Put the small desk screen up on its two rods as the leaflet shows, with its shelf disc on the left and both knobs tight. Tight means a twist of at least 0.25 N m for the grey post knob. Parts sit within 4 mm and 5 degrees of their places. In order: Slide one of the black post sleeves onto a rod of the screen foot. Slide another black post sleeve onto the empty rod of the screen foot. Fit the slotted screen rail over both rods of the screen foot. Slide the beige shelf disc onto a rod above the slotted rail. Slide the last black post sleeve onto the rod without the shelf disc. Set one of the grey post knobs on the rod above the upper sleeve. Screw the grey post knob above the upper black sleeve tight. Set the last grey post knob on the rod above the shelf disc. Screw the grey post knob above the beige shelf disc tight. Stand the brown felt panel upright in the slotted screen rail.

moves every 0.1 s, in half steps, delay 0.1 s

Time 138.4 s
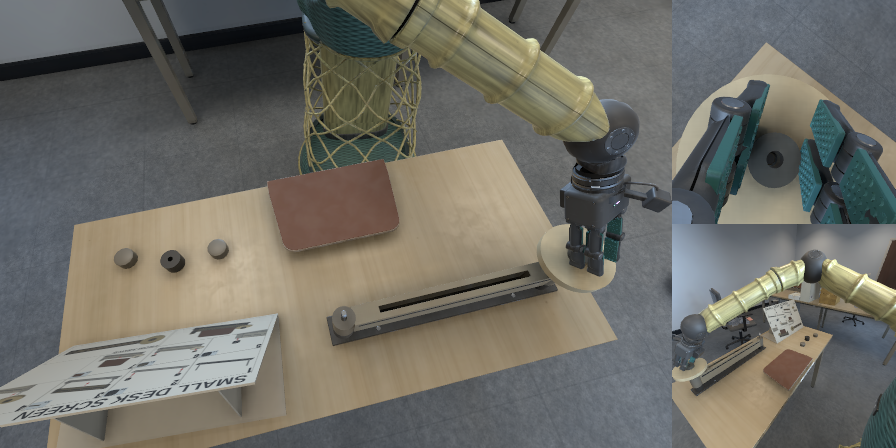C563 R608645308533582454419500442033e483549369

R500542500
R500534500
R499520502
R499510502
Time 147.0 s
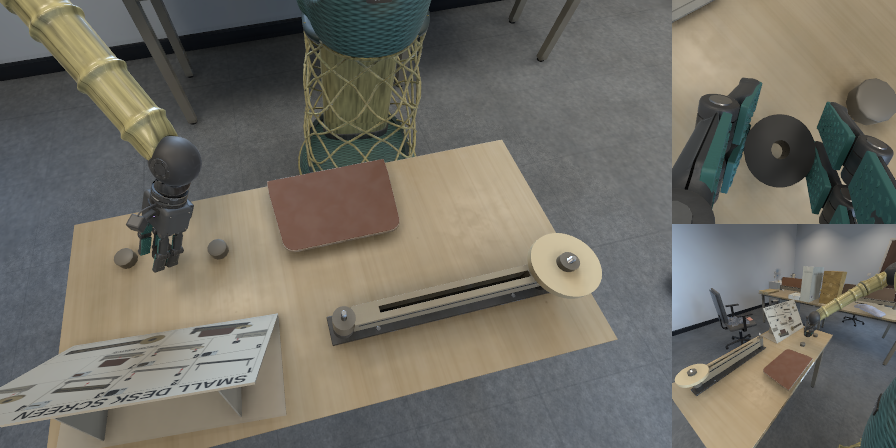C563 R403671321460582459428500570042e363552419

R516494495500498500500
R534486487500494500500
R549480481500492500500
R558478478500490500500
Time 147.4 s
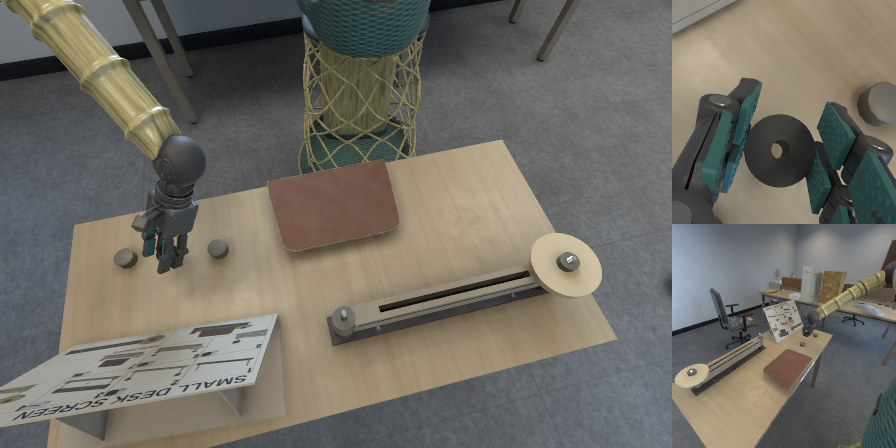C563 R407669319461582458426500568042e365551417

R572474473500484500500
R582472468500482500500
R578474470500482500500
R568478475500484500500
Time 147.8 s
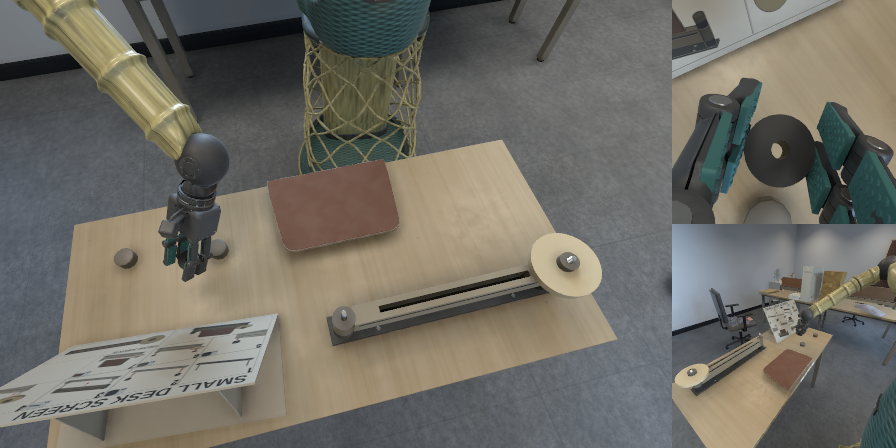C563 R423664313466582454419499559042e373546410

R570478475498480499500
R580476472498478499500
R591472467500474500500
R593472467500474500500
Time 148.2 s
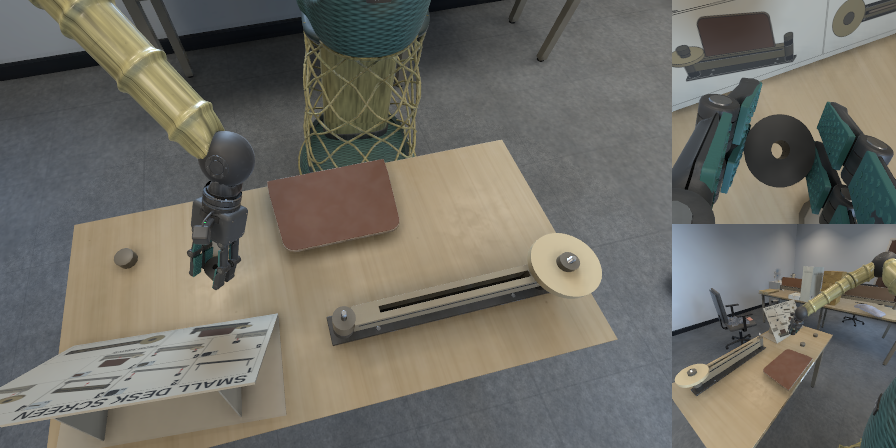C563 R439659307473582449411500546042e381542403

R583476471500476500500
R566480477500480500500
R560478479500482497500
R560478479500482497500
